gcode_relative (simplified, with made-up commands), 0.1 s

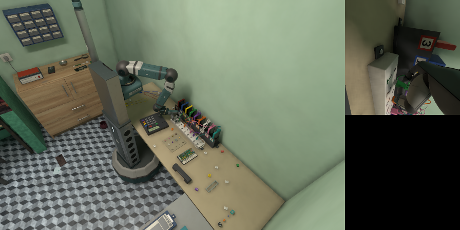R 308 -350 53, -3 -84 -54, 99 -8 8, 3, tips 18 34 106, 18 59 107, 7 46 62. Base. Camera -488 -1052 1249, 49 49 -73, 72 -70 1

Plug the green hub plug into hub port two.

G91 G1 X0.0 Y0.0 Z0.0 A0.0 B0.0 C0.0 S0.0
M100 (thumb) -0.1 -1.4 1.5
M100 (index) 0.0 1.5 1.5
